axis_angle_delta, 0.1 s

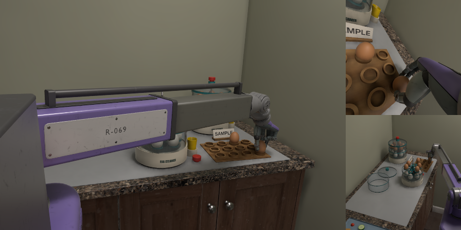R 446 -807 41, 0 0 -100, 50 -87 0, 37, tips 15 18 121, 24 70 123, 6 70 123, -8 30 76, -17 32 67. Base. Camera -388 -167 440, 92 -29 -27, -29 -96 3

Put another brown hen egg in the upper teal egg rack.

position: 0.0 0.0 0.0; gripper: 2.2; thumb: 0.1 0.8 -0.1; index: 0.0 -0.6 -0.1; middle: 0.0 -0.5 -0.1; ring: 0.0 -0.1 -0.4; little: 0.2 0.0 -0.4
base: 0.0 0.0 0.0
